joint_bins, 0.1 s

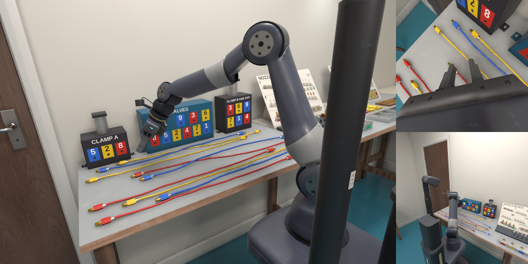R joints -32 29 78 23 43 -40, 514 360 97, 28 49 -82, 87 -50 0, 32. Torso joints 343. Base. Camera -254 509 398, 85 -42 -33, -47 -88 -7

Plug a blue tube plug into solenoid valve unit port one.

125 141 113 133 127 123 75 128 128 128 128
